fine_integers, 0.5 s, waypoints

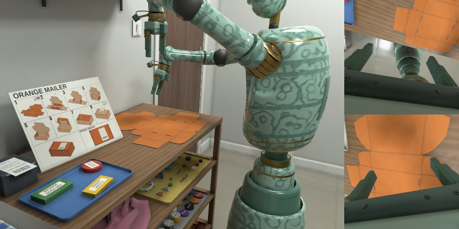R 650 -83 151, 16 31 -94, 25 -93 -26, 110. L 495 214 397, 0 -1 -100, 0 -100 1, 110. Base. Camera -98 1323 535, 40 -87 -30, -90 -43 3
65011,-8258,15107,-28160,-3312,-2901,11000,49484,21435,39732,31363,11,11,11000,0,0,0

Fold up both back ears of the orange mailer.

61808,-14510,10624,-30917,-132,18,11000,49454,21423,39740,31365,10,14,11000,12,-10,1
